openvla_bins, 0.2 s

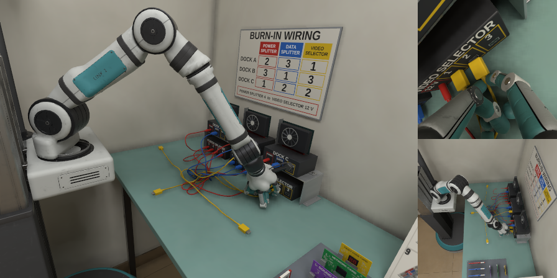R 224 196 877, 45 64 63, -72 68 -17, 39, tips 0 28 100, 8 -2 147, 16 22 108, -16 22 108, -9 -2 147. Base. Camera 1305, 6 -93 -36

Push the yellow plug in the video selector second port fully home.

131 126 127 128 121 126 62 128 128 128 128 128 128 128 128 128 128 128 128 128 128 128 128 128 128
